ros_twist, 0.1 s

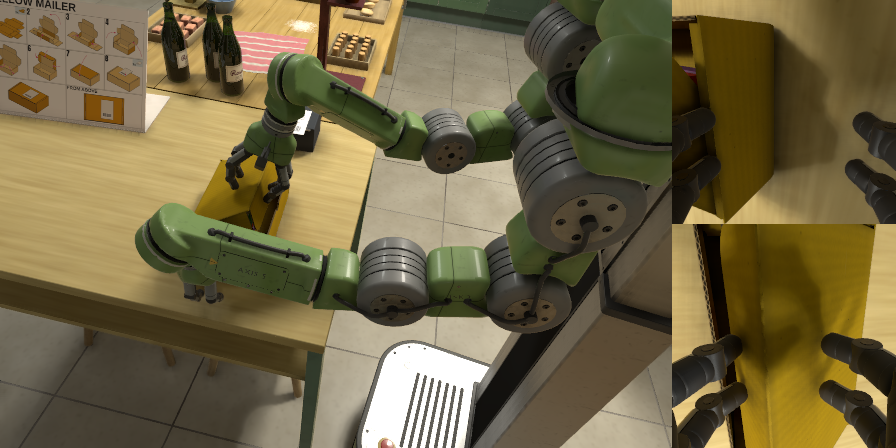R 560 13 919, 31 6 -95, 93 19 31, 50, tips 18 -34 147, 18 32 146, -18 33 147, -18 -34 147. L 564 173 839, 11 -51 -85, -16 83 -53, 90, tips 18 53 147, 18 -53 147, -18 -53 147, -18 53 147. Base. Camera 219 668 1538, 17 -69 -70, -94 -33 9

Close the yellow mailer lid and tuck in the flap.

right_twist: {linear: {x: 0.002, y: -0.002, z: 0.003}, angular: {x: 0.00, y: 0.00, z: 0.00}}
right_gripper: {position: 0.048}
right_thumb: {thumb_x: 0.000, thumb_y: 0.000, thumb_z: 0.000}
right_index: {index_x: 0.000, index_y: 0.000, index_z: 0.000}
right_middle: {middle_x: 0.000, middle_y: 0.000, middle_z: 0.000}
right_ring: {ring_x: 0.000, ring_y: 0.000, ring_z: 0.000}
left_twist: {linear: {x: 0.000, y: 0.000, z: 0.000}, angular: {x: 0.00, y: 0.00, z: 0.00}}
left_gripper: {position: 0.075}
left_thumb: {thumb_x: 0.000, thumb_y: 0.000, thumb_z: 0.000}
left_index: {index_x: 0.000, index_y: 0.000, index_z: 0.000}
left_middle: {middle_x: 0.000, middle_y: 0.000, middle_z: 0.000}
left_ring: {ring_x: 0.000, ring_y: 0.000, ring_z: 0.000}
cmd_vel: {linear: {x: 0.000, y: 0.000}, angular: {z: 0.00}}
